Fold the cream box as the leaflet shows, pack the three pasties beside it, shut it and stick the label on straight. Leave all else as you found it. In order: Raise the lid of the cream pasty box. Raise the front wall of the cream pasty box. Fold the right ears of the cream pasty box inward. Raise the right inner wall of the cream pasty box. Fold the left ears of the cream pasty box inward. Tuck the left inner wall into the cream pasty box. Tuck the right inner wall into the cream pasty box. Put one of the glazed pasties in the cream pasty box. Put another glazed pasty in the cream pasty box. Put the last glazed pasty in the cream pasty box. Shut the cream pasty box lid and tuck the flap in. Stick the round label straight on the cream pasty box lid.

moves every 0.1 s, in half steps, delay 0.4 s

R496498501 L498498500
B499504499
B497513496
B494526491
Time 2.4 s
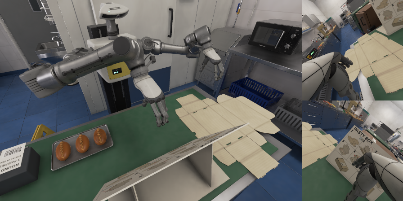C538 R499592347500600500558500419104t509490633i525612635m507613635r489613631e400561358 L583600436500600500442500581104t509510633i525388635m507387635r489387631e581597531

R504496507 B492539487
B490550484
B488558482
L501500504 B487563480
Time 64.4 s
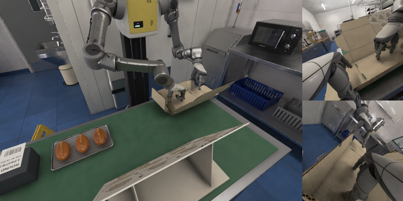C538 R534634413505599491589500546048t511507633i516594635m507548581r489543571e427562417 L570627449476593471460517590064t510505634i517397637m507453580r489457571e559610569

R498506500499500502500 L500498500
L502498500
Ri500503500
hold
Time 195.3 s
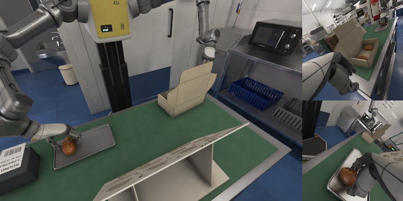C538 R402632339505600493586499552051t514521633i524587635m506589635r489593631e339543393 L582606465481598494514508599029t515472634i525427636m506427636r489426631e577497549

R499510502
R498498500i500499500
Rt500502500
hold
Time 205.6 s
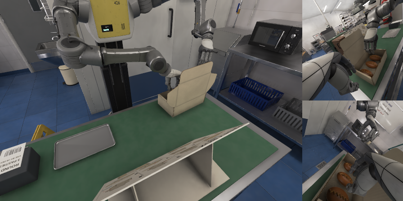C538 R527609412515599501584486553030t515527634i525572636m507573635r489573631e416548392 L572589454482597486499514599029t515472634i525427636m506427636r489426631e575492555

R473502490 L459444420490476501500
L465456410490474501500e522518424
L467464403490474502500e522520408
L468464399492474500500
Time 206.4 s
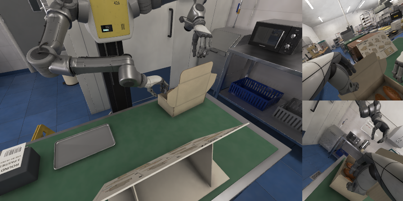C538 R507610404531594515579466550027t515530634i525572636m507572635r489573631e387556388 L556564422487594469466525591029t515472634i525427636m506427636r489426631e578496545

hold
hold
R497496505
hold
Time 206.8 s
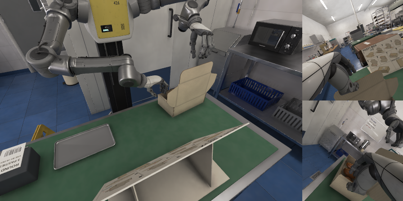C538 R507610404531594515579466550027t515530634i525572636m507572635r489573631e386556388 L550557402493592462451530582029t515472634i525427636m506427636r489426631e580501524

hold
R498500499
R498500499 L498500499
L498500500
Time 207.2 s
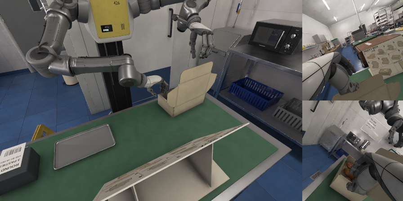C538 R507610405531594515579466551027t515530634i525572636m507572635r489573631e386556388 L550557402493592461450531581029t515472634i525427636m506427636r489426631e579501520

hold
hold
hold
R496514501 L496518499t501497500i500504500m500504500r500504500
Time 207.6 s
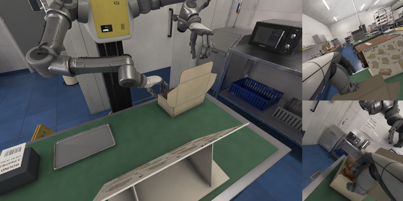C538 R507610404531594515579466550027t515530634i525572636m507572635r489573631e386556388 L550557401493592461450531581029t515472634i525427636m506427636r489426631e580502520

R496530501 L498538499t500496499i500504499m500502499r500505500
R499538502 L500550498t502482495i499511497m500505498r500504500e499528482
R499534502 L501548498t500499500i500501500m500502500e500526484
R498528500 L501546498t500496500i500502500m500501500e500530485
R496520501 L500544498t501486495i499509497m500505498
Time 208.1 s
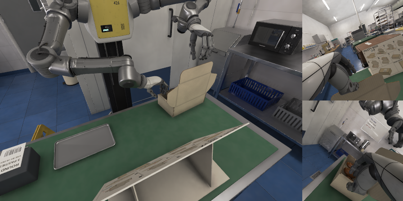C538 R506612404531594515579466551027t515530634i525572636m507572635r489573631e387556388 L550560401493592461450531581026t515471634i525429636m506428636r489428631e580502520

R497518503 L500528498t499504501i500499500m500499500
Lt499508502i501495501m500499501
Lt497513504i501492502
Lt499505501i501497501
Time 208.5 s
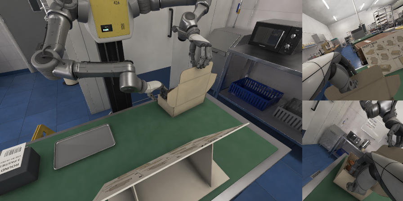C538 R507618404531594515579465550027t515530634i525572635m507572635r489573631e387560390 L550570400494592461450531581015t516463633i524434635m506431635r489431631e580508518

Lt500501500
R497516503
Ri500498500
L500498502
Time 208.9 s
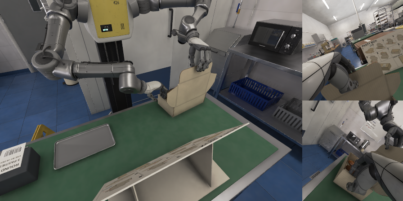C538 R507618404532593516579464550027t515530634i525573635m507572635r489573631e387561391 L550573400494592461450531581021t516468634i525431635m506431635r489431631e580511517

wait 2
Ri500497500
L500498500
Lt500498500i500503500m500503500r500504500
Lt501496500i500505500m500505500r500505500
Ri500496500 Li500505500r500505500
Lt501497500i500505500m500505500r500505500
Lt500497500i500505500m500505500r500505500
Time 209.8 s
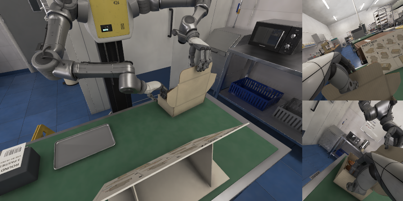C538 R507618404532593516579464550027t515529634i525573635m507572635r489573631e387561391 L551573400494592461450531581021t516468634i525431635m506431635r489431631e580511517

Lt500497501i500505500m500505500r500505500
Lt500497501i500506500m500505500r500505500
Ri500496500 Lt501496500i499506500m500505500r500505500
Lt501494500m500504500
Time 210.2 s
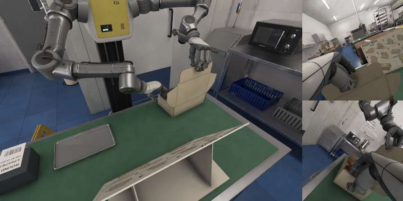C538 R507618404532593516579464550027t515529634i525573635m507572635r489573631e387561391 L551572400494592461450531581012t516464634i525436636m506436635r489436631e580511517

Ri500495500 Lt500498499i499502499m500500499
Lt501487495i498508496m500502498r500505500
Lt503476490i497514494m500506497
Lt504468485i497518492m499508496r500506497
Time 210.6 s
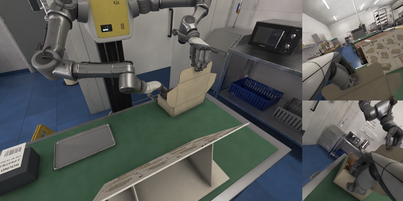C538 R507618404532593516579464550027t515529634i525573635m507572635r489573631e387561391 L551572400494592461450531581002t517461635i525442636m506443635r489443632e580511517

Lt503470486i497517492r500508496
Lt503470486i499518492
Lt503471487i503518492r501507497
Lt502471487i500517492
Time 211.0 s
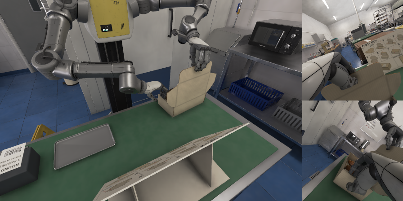C538 R507618404532593516579464550027t515529634i525572636m507572635r489573631e387561391 L551573400494592461450531581000t517459634i524444635m507444635r489445633e580511517

Lt502470486i497516492
Lt502470487i496516493
Lt502470486i492514493
Lt502470486m500506497
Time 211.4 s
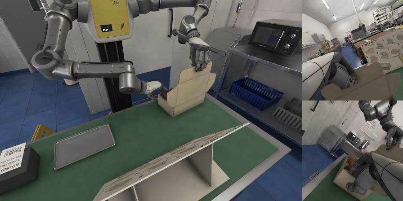C538 R507618404532593516579464550027t515529634i525572636m507572635r489573631e387561391 L551573400493592461450531581000t517458634i524444636m506445634r488446632e580511517

Lt502470486i493515493
L498498500500500498500t502470486i496517492
Ri499495499 L496500507492500494500t502471487r500508496
L489504515480500487500t502470487i494516493
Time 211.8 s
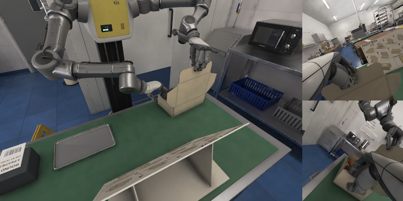C538 R507618404532593516579464550027t515529634i525572636m507572635r489573631e387561391 L551573400493592461450531581000t517458634i528445635m506445634r489446632e580511517

L485508522470500481500t502470486i491514493
Ri500495499 L486514524466500480500t502470486i494516492
L486518524466500480500t502471487i499518492
L485520522466500480500t502472487e496564516
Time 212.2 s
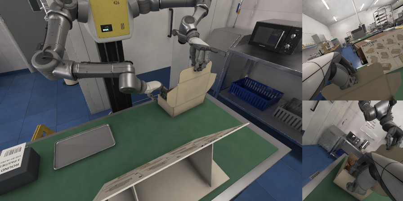C538 R507618404532593516579464550027t515529634i525572636m507572635r489573631e387561391 L551573400495591459450533580000t517459634i530445635m506445634r489446632e580512518

L485526522466500480500t502472487i491517493e492564510
L487532520465500478500t502471487i490517492
L488540518468500479500t503471486m500508496r500506497
L490546517468500479500t503472487
